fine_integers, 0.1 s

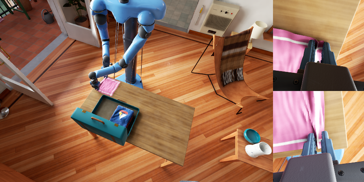R 307 -121 17, 33 1 -94, 1 -100 -1, 15. L 481 -129 13, 0 0 -100, 0 -100 0, 17. Base. Camera 1097 530 1310, -50 -17 -85, -39 92 4
30741,-12149,1703,-30905,-108,-5279,1473,48139,-12855,1327,-31381,-18,-51,1693,0,0,0

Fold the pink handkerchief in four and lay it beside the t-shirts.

30809,-11849,1480,-30886,-97,-5144,1175,48109,-12505,1199,-31364,-21,-44,1104,4,-15,-3
